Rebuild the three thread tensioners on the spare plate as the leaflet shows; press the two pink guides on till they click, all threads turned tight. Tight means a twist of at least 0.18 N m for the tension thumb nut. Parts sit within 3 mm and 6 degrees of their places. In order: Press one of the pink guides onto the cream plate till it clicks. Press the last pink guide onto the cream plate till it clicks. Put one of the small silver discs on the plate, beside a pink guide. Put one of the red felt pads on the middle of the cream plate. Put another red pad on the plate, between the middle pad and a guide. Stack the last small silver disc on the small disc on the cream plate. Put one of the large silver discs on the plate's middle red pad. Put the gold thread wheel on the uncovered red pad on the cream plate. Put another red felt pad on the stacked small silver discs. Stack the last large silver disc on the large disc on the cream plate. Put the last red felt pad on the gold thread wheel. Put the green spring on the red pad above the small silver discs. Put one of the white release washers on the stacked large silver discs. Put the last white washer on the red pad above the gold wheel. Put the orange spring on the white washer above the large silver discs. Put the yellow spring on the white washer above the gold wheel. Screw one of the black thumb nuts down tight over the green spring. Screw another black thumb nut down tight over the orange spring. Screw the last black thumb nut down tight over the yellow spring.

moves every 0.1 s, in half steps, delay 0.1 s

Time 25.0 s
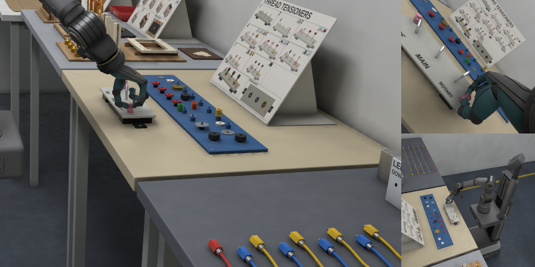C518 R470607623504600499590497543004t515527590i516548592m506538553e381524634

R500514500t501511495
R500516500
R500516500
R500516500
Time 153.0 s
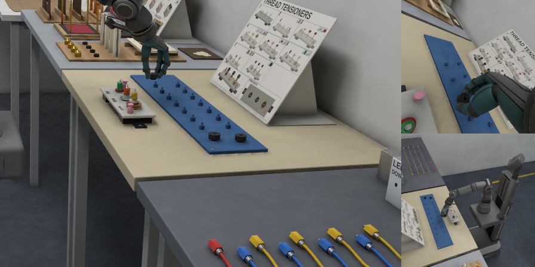C518 R479596672500600501568499574018t514522604i520553606m505552605e389527640

R469494491500456500500
R469494491498454501500t500515496m500494498
R471494490498454501500
R469494491500454500500
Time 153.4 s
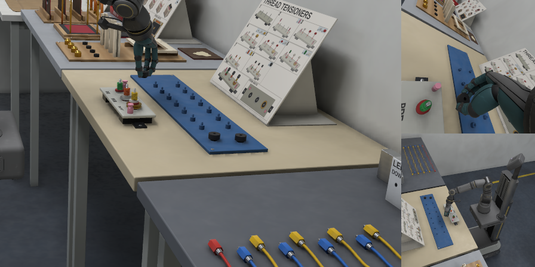C518 R473595670500600500544500590018t514522604i520553606m506552605e390526636

R469494491501456502500
R469494491501456502500
R469496491499454503500
R469498491500454500500
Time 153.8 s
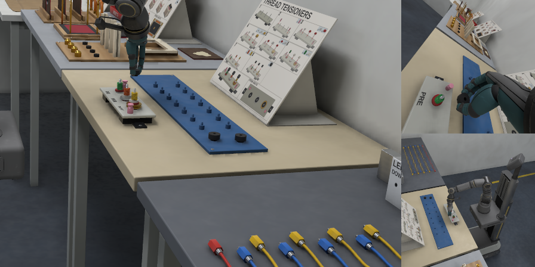C518 R467594669500600500516500599018t513522604i520553606m506552605e391526635

R469500491500454500500
R471502490500456500500
R476506492498464501500
R484508495499472503500
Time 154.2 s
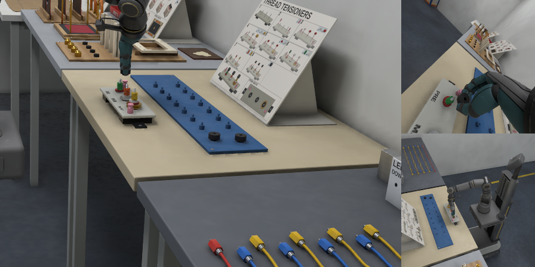C518 R461594667501600500487500599018t513522604i520553606m506552605e392526636

R492506497501482502500
R497504499501490502500
R500502500500496500500
R500502500t503515496
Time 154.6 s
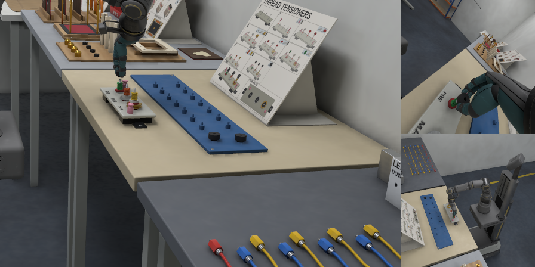C518 R459595667500600500473500596018t513522604i520553606m506552605e394527638

hold
hold
hold
R500502500t501517495i499490496m499493497
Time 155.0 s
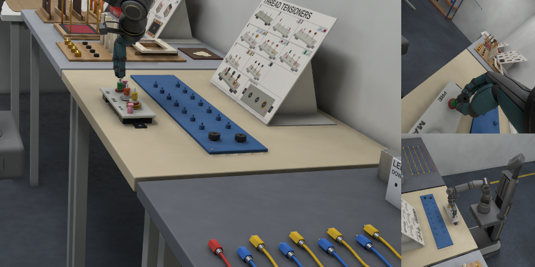C518 R458596667500600500472500596018t514522604i520553606m506552605e394527638

R501504502i499490497
R501508502
R501512502
R500512500
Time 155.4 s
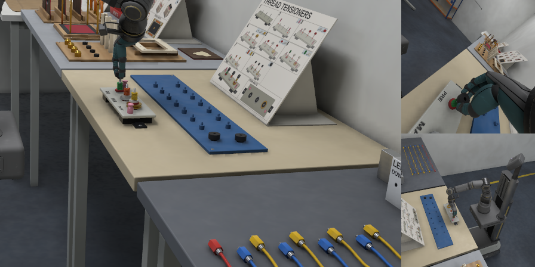C518 R458596667500600500472500596018t514522604i521552606m505552605e394527639

R500510500
hold
R502502499
hold
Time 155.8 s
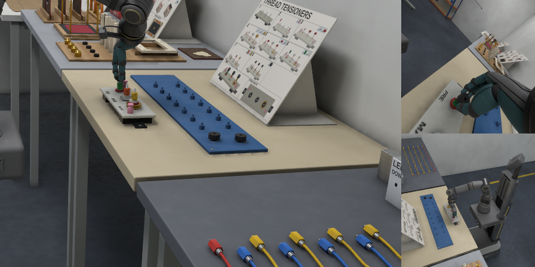C518 R458598667500600500473500596018t513522604i521552606m505552605e394528639

hold
R501500497500544500500e470480452
R501500497500588500500
R498502496498618501500e438468332
R498504496501620502500
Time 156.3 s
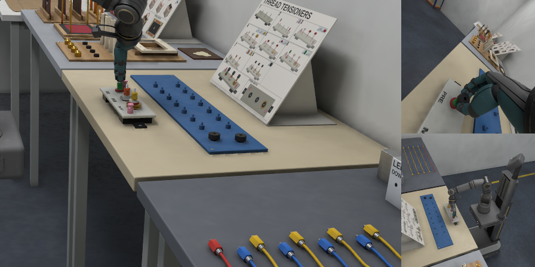C518 R458598667500600499496501600018t513522604i521552606m505552605e390525632

R502500499502606499500t505516495m500492497
R502498499503588496500
R500500500501578497500i497489496
R498502501500574500500
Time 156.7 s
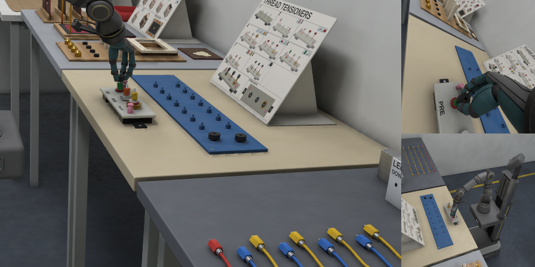C518 R459598667499600500560500580017t512523604i521553606m505553605e381523609

R498502501498572501500
R498500501498572501500
R498500501498576501500
R500500500500592500500t506516496
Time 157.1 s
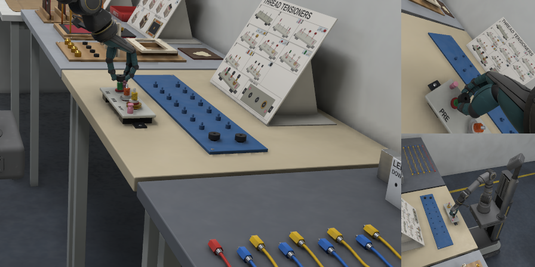C518 R458598667499600500589501545018t512523604i520553606m505553605e378523609

R500502500499608498500
R500502500497618499500e531496572
R498502501497622499500
R498502501497624499500e509508632
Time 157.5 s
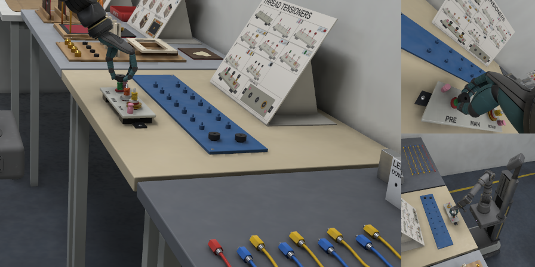C518 R459598667499600501597501474018t513523604i520553606m505553605e384523619

R498500501497626499500
R499498503497624499500
R500500504500624500500
R500500504500624500500
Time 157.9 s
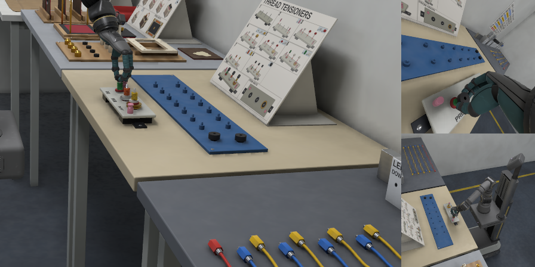C518 R458598667500600500558500418018t515523604i520553606m505552605e383526640

R502500504500624500500
R502500504499624503500e568568574
R502500504501614502500t502515495i498487496
R501500502501576502500
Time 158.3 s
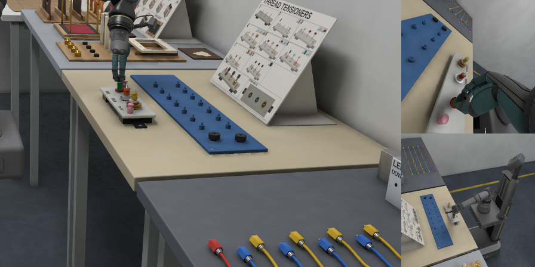C518 R458598667501600500483500401018t515523604i520554606m505553605e390538660

R503500501501536502500
hold
hold
Rt502514496i498488496
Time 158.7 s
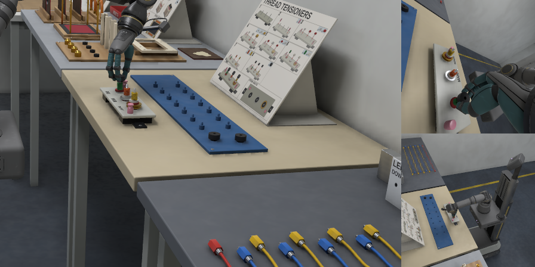C518 R458598667500600500451500413018t514523604i520554606m505553606e396542663

R502500499t501507499i499494499m500496499
R502500499500492500500t500499500i500501500m500501500
R504500498500456500500
R502500499500414500500t500499500i500502500m500502500e450460471
R501500497500386500500t500498500i500502500m500502500
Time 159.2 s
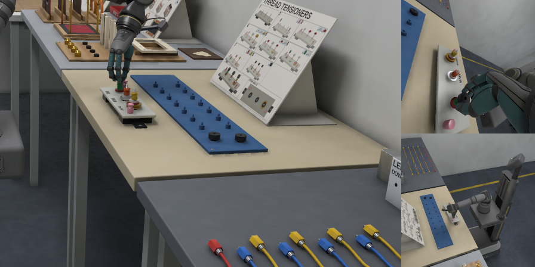C518 R458598667500600500465500406021t514521604i520556606m505554606e394541663

R501500497500378500500t500497500i500503500m500503500e438434424
R502500499498376501500
R502498499499376498500t500499500m500502500e470438376
R502500499499376498500t500501500m500502500
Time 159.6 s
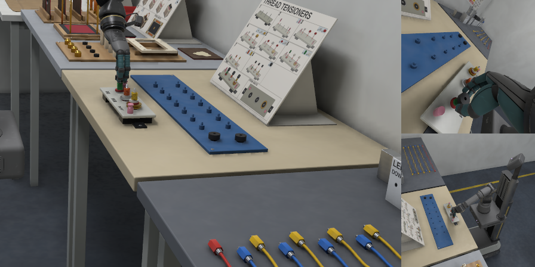C518 R459598667500600500541500409027t514519604i520559606m505557606e383530651

R501500497500378500500t499501500i500500499
R500502500500378500500e540484320
R502502499500378500500
R502498499502378499500
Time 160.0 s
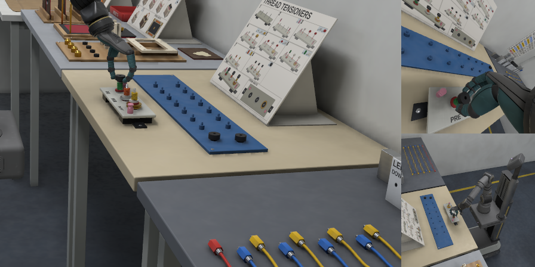C518 R458599667499600500593500464027t513520604i520559605m505559606e385523621

R502498499502378499500e540548346
R502498499502378499500
R502498499500378500500
R504500498500378500500
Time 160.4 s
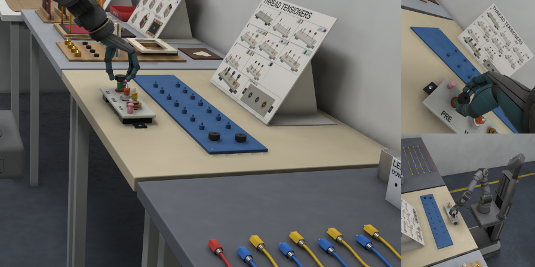C518 R458598667500600500591500541027t513520604i520559605m505559606e393530592

R504500498500376500500
R502502499500376500500
R502502499500376500500
R502502499500376500500e601620515
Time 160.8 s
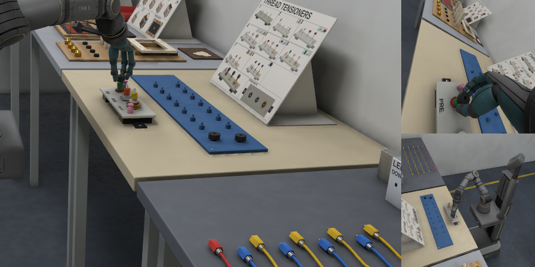C518 R458598667500600500527500596027t513520604i520559605m505559606e415559573

R502500499500376500500
R500500500500376500500
R500500500500384500500t500503500i500498500m500496499
R500500500500420500500t500505500i500495500m500494499
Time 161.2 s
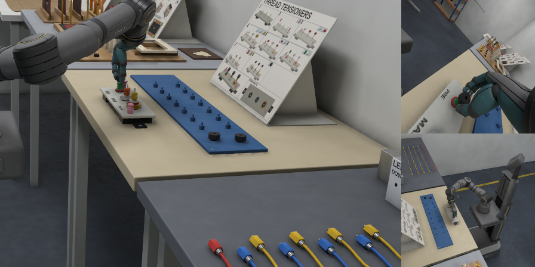C518 R458599667500600501460500591026t513520604i520559605m505559606e428572580

Rt500505500m500494500
Rt499500500i500495500m501500500
R502496499497510499500t500504499i499499500m500498499e498502496
R502498499498546501500t500510497i499497498m500495497
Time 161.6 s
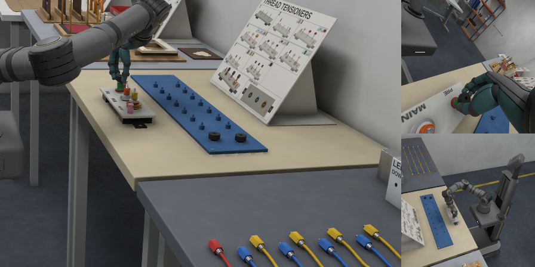C518 R458599667500600501438499578021t513522605i520555606m506556606e433574587

R502498499500586500500t501512496i499496498m500494497
R501498497500614500500t501511497i499495498m500494498e425452425
R500496500500622500500t501511497i499494499
R500496500502624499500t501512496i499493498m499493497e405408457
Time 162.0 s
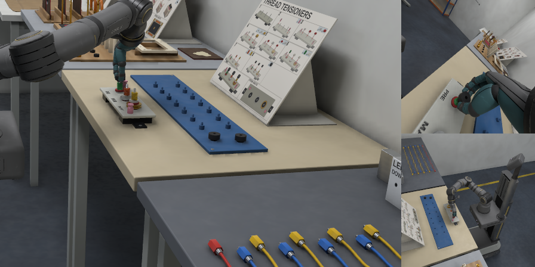C518 R459599667500600499486501599019t513524604i520556605m506556605e426570578

R500496500502624499500t502514496i499492498m499492497
R500496500502624499500
R502496499502624499500t502515496e391356565
R502496499502622499500i498492498
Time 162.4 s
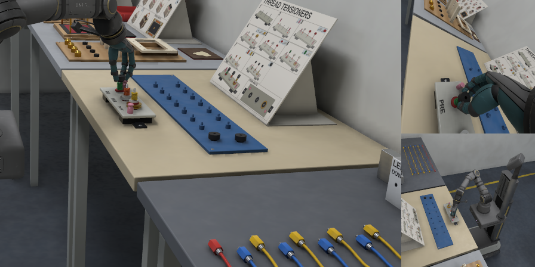C518 R458599667500600500568501573018t513525604i521556605m505555605e403543578

R502498499500622500500
R502498499500624500500
R502498499500624500500
R502498499502624499500
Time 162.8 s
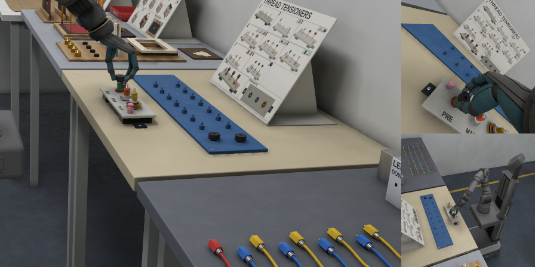C518 R458599667499600500599501514018t514524604i520556605m505554605e392528596

R502498499499624498500
R502496499499624498500
R502496499499622498500e461520680
R502496499500622500500
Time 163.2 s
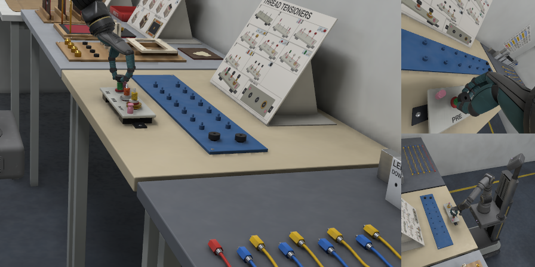C518 R458599667500600500580500439018t514524605i520555605m505554605e384523625

R502498499500622500500e511556644
R502498499500622500500t500516495
R503498496500622500500e556564591
R501496497501622502500
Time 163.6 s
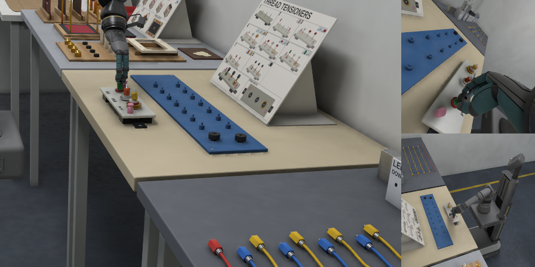C518 R458599667501600500514500401018t513524604i520555605m505554605e384532653

R501496497501616502500
R501496497501580502500
R501496497503540501500
hold
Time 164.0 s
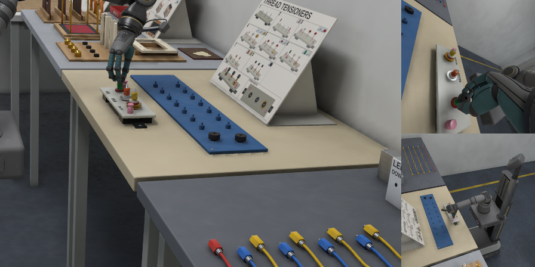C518 R459599667500600499453499412018t512524604i520555605m505554605e395543664

hold
hold
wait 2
R498494496t503515495m500494498
hold
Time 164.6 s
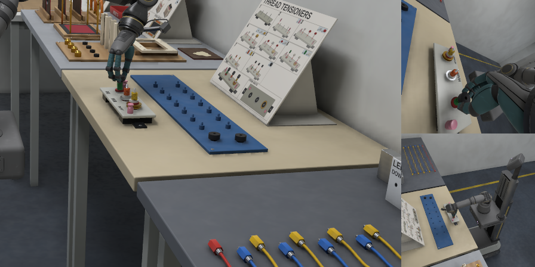C518 R459599667500600501451500413018t512524604i520555605m505554605e396543664

hold
hold
Rt501508498i500496499m500497499
R499494498500492500500t499500500i500499500m500501500e496492493
R501496497500454500500t500499500i500501500e474476484
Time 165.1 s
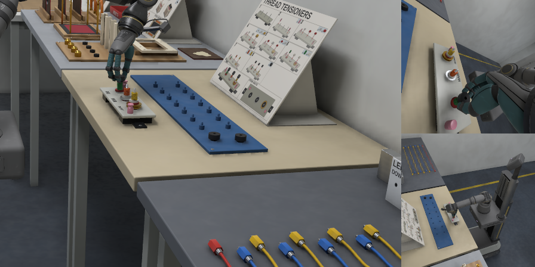C518 R458599667500600501451500413018t513524604i520555605m505554605e396543664

R501496497500414500500t500499500i499502500m500502500
R499498498499386498500t500499500i500503500m500502500e432442449
R499498498499378498500t500499500m500502500
R499500498499376498500i500501500
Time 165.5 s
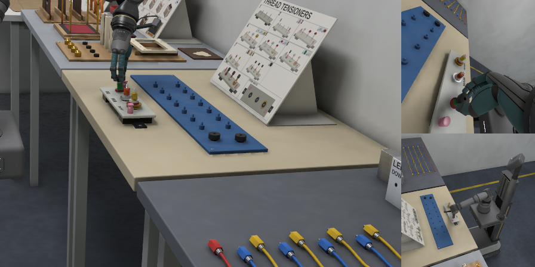C518 R458598667500600500492500400024t513521605i520557605m505556605e389537659

R501500497500376500500t499499499e469438375
R502500499500376500500t499500500
R502500499500376500500
R500502500500376500500e546486312
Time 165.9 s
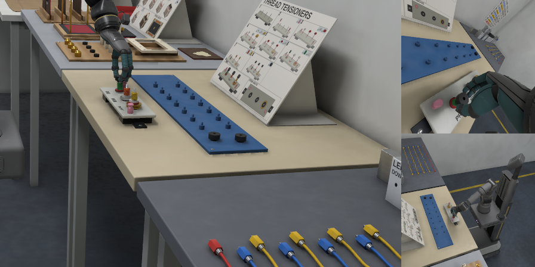C518 R458598666500600500565500424026t513519605i520558605m505558605e382525638

R500504500500376500500
R503500501502376499500e542532332
R502498499502378499500m501501500
R502498499502378499500
